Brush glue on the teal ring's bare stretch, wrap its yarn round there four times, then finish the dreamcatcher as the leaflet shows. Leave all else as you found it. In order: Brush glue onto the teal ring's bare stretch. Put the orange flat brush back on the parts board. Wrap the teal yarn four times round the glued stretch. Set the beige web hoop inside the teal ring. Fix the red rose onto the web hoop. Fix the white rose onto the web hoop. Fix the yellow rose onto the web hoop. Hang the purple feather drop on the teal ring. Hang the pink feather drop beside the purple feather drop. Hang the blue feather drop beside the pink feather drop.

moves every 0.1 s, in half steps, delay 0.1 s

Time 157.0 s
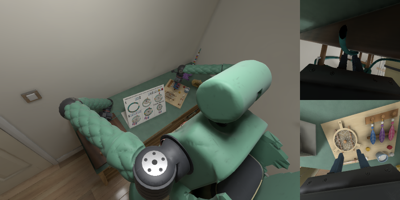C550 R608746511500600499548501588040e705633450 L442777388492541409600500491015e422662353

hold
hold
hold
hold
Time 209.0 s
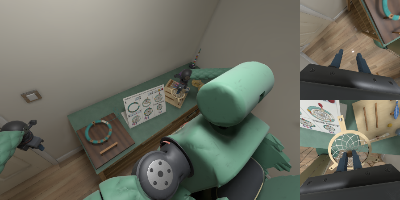C550 R598718457500600500554500584016e718628438 L375717320500600500598500481042e406624203

R417492424500506500500e423546567
R413492423499506502500e412550568
R413494423497506500500e402556568
R417492428500506500500e396550566
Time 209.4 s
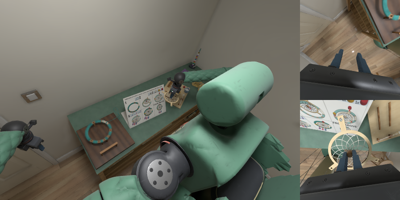C550 R580716441500600500558500582016e703637451 L375717320500600500598500481042e407624203

R416494428500506500500
R417492428499504502500
R418494429499504502500
R418496432500506500500
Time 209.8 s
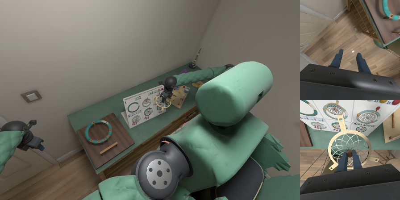C550 R560715425500600500561500579016e680649464 L375717320500600500598500481042e407624203

R416498433500506500500e361550539
R413500436499506502500e358544530
R411504439499506502500e359544520
R409508438499506502500
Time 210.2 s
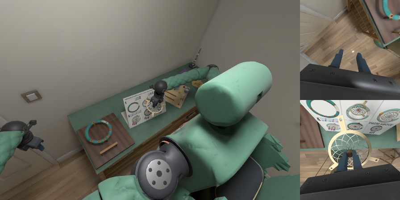C550 R541715411500600500565500576016e652659472 L375717320500600500598500481042e407624202

R412512444500506500500
R409514448502506501500
R405516452500504503500
R404520454499504502500e378534482
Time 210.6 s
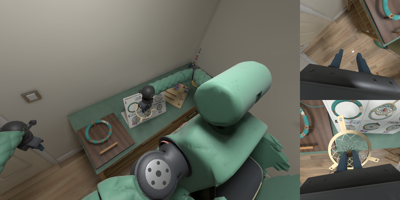C550 R520718398501600500568499573016e622670473 L375717320500600500598500481042e407624202

R402524457499506502500e379528477
R404526461502506501500
R403530466502506501500
R403532468500506503500
